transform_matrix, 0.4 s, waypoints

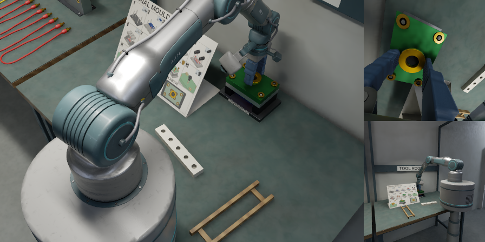R 692 91 123, -10 -1 -99, -99 -9 10, 55. Base. Camera -178 -449 1156, 43 44 -79, 71 -70 0
matrix: 0.088 -0.991 -0.102 0.692 -0.996 -0.087 -0.014 0.091 0.005 0.102 -0.995 0.123; gripper: 0.055
base: 0.000 0.000 0.000

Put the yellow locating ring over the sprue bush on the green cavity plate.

matrix: 0.079 -0.991 -0.104 0.691 -0.997 -0.079 -0.008 0.092 0.000 0.104 -0.995 0.115; gripper: 0.047
